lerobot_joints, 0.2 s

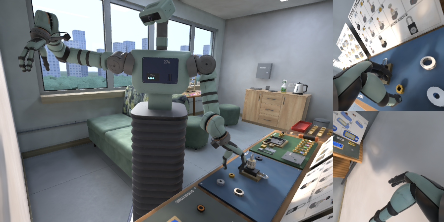R joints -22 93 47 118 117 -91 53, 358 -432 399, 0 0 -100, 100 0 0, 81, tips 13 -10 103, 18 89 104, 3 90 105. L joints 10 12 -10 105 38 -152 152, 379 318 42, 0 0 -100, -5 -100 0, 44, tips 12 -11 104, 20 -68 105, 6 -68 105. Torso joints 364. Base. Camera 989 58 421, -97 -2 -25, -3 100 4
{"right_j1.pos": -21.7, "right_j2.pos": 93.3, "right_j3.pos": 47.3, "right_j4.pos": 118.3, "right_j5.pos": 117.0, "right_j6.pos": -90.9, "right_j7.pos": 53.3, "right_grip.pos": 100, "right_thumb_x.pos": 12.6, "right_thumb_y.pos": -10.3, "right_thumb_z.pos": 103.3, "right_index_x.pos": 17.8, "right_index_y.pos": 89.0, "right_index_z.pos": 104.3, "right_middle_x.pos": 3.4, "right_middle_y.pos": 89.6, "right_middle_z.pos": 105.3, "left_j1.pos": 9.9, "left_j2.pos": 12.3, "left_j3.pos": -10.4, "left_j4.pos": 104.9, "left_j5.pos": 38.4, "left_j6.pos": -152.3, "left_j7.pos": 152.1, "left_grip.pos": 54, "left_thumb_x.pos": 12.3, "left_thumb_y.pos": -11.1, "left_thumb_z.pos": 104.2, "left_index_x.pos": 20.3, "left_index_y.pos": -67.5, "left_index_z.pos": 105.1, "left_middle_x.pos": 5.6, "left_middle_y.pos": -67.7, "left_middle_z.pos": 104.8, "t1.pos": 364.2, "forward.pos": 0.0, "left.pos": 0.0, "turn_left.pos": 0.0}

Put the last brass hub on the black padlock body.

{"right_j1.pos": -21.7, "right_j2.pos": 93.3, "right_j3.pos": 47.3, "right_j4.pos": 118.3, "right_j5.pos": 117.1, "right_j6.pos": -90.9, "right_j7.pos": 53.3, "right_grip.pos": 100, "right_thumb_x.pos": 12.6, "right_thumb_y.pos": -10.3, "right_thumb_z.pos": 103.3, "right_index_x.pos": 17.8, "right_index_y.pos": 89.0, "right_index_z.pos": 104.3, "right_middle_x.pos": 3.4, "right_middle_y.pos": 89.6, "right_middle_z.pos": 105.3, "left_j1.pos": 9.8, "left_j2.pos": 13.5, "left_j3.pos": -11.7, "left_j4.pos": 103.4, "left_j5.pos": 38.0, "left_j6.pos": -149.7, "left_j7.pos": 152.2, "left_grip.pos": 55, "left_thumb_x.pos": 12.4, "left_thumb_y.pos": -11.4, "left_thumb_z.pos": 104.2, "left_index_x.pos": 20.4, "left_index_y.pos": -67.2, "left_index_z.pos": 105.1, "left_middle_x.pos": 5.6, "left_middle_y.pos": -67.8, "left_middle_z.pos": 104.9, "t1.pos": 364.2, "forward.pos": 0.0, "left.pos": -0.1, "turn_left.pos": 0.0}
